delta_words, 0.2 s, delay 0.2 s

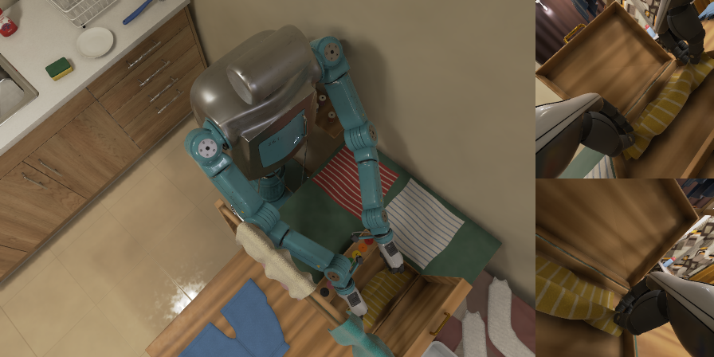R 224 1365 34, 7 99 -13, 45 -15 -88, 0, tips 16 41 123, 21 55 125, 4 56 125. L 356 1367 171, 16 96 -23, -53 28 80, 0, tips 16 -42 122, 21 -55 124, 4 -56 124. Base. Camera 2226, -5 94 35, 100 6 0

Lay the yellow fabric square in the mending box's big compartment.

R left 16 down 19 away 15 tipaway 7 tipleft 4t500511496i499492497m500496498 L left 16 down 17 away 15 tipaway 5 tipleft 3 open 1t501490496i500507498m500502499
